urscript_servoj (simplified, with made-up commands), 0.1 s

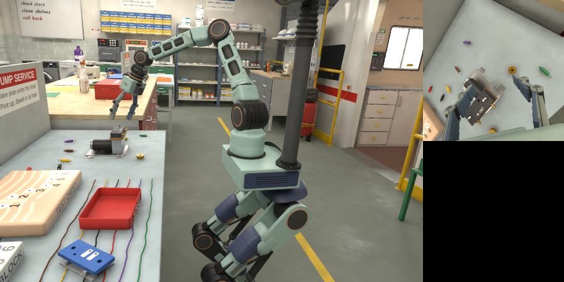R joints 77 34 50 93 -20 45 -163, 517 -354 137, 38 -5 -92, -62 -75 -22, 97. Torso joints 224. Base. Camera 397 1008 455, -21 -93 -31, -98 21 5
servoj([1.3486, 0.5942, 0.8731, 1.6145, -0.3529, 0.7831, -2.8483])
rq_move(75)
set_torso([0.224])
set_base([0.000, 0.000, 0.0000])

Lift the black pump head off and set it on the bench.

servoj([1.6427, 0.6109, 1.2218, 1.8472, -0.5286, 0.5709, -2.9985])
rq_move(25)
